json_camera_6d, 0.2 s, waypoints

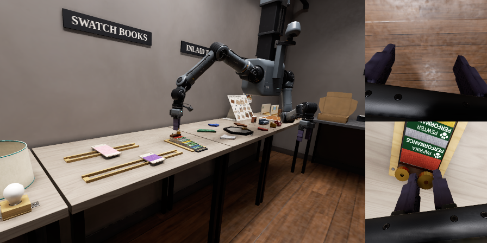R -39 40 1238, -6 98 20, -29 17 -94, 24. L 807 114 1312, -6 98 20, 83 -6 55, 94. Base. Camera 382, 6 -98 -20
{"right": {"position": [-0.039, 0.040, 1.238], "rotation": [0.956, 0.115, -0.270, -0.287, 0.170, -0.943], "gripper": 0.024}, "left": {"position": [0.807, 0.114, 1.312], "rotation": [-0.552, -0.199, 0.809, 0.831, -0.060, 0.552], "gripper": 0.094}, "base": [0.000, 0.000, 0.000]}

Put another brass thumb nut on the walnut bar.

{"right": {"position": [-0.059, 0.042, 1.234], "rotation": [0.988, 0.031, 0.153, 0.144, 0.202, -0.969], "gripper": 0.013}, "left": {"position": [0.807, 0.114, 1.312], "rotation": [-0.552, -0.199, 0.809, 0.831, -0.060, 0.552], "gripper": 0.094}, "base": [0.000, 0.000, 0.000]}
